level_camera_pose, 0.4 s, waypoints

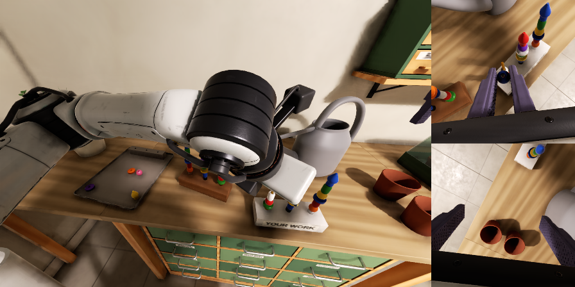R 418 119 192, 0 100 0, -24 0 97, 128. L 128 257 217, 44 79 43, 69 0 -72, 21. Base. Head 6 35. Camera 447, 0 57 82, 100 0 0
R605530298500600500476500597128 L532564304544579543569500428021 B500500500 E500500

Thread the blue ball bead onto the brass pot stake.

L538565310544579543569500428000
